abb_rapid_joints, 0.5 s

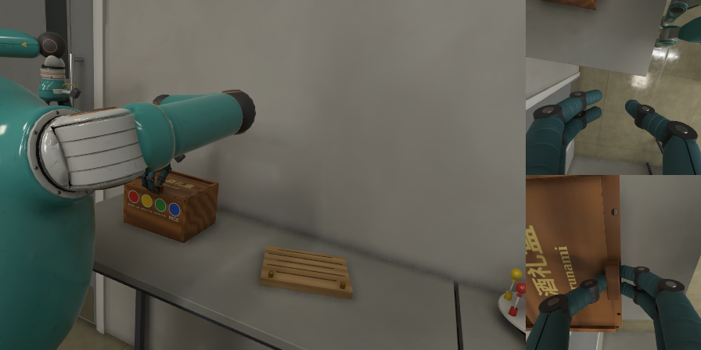R joints 102 32 -84 84 98 -73 -109, 484 39 151, 5 13 -99, -100 -1 -5, 10, tips 0 -14 145, 12 13 146, -12 13 146. L joints 93 92 -68 114 -72 93 -129, 393 331 270, 0 -1 -100, -99 -12 0, 28, tips 0 23 145, 12 -22 147, -12 -22 146. Torso joints 478. Base. Camera -352 -644 541, 88 37 -29, 42 -90 12
T_ROB_R: MoveAbsJ [102.5,31.6,-84.1,83.5,97.7,-72.7,-108.9], vmax, fine, tool0;
T_ROB_R: g_MoveTo 9.7;
T_ROB_R: Set_thumb [0.0,-13.9,144.6];
T_ROB_R: Set_index [11.5,13.1,146.1];
T_ROB_R: Set_middle [-11.5,12.8,146.0];
T_ROB_L: MoveAbsJ [92.9,91.7,-67.9,113.7,-72.0,93.1,-128.7], vmax, fine, tool0;
T_ROB_L: g_MoveTo 28.0;
T_ROB_L: Set_thumb [0.0,23.2,145.2];
T_ROB_L: Set_index [11.5,-21.7,147.1];
T_ROB_L: Set_middle [-11.5,-21.9,146.5];
Set_torso [478.0];
Set_base [0.0,0.0,0.0];

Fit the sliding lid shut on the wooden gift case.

T_ROB_R: MoveAbsJ [102.3,31.1,-83.8,81.7,97.8,-73.1,-110.2], vmax, fine, tool0;
T_ROB_R: g_MoveTo 0.0;
T_ROB_R: Set_thumb [0.0,-10.9,143.1];
T_ROB_R: Set_index [11.5,10.6,145.1];
T_ROB_R: Set_middle [-11.5,10.4,145.1];
T_ROB_L: g_MoveTo 28.2;
T_ROB_L: Set_thumb [0.0,22.5,145.2];
T_ROB_L: Set_index [11.5,-21.3,147.0];
T_ROB_L: Set_middle [-11.5,-21.1,146.4];
Set_base [0.3,-0.1,0.0];
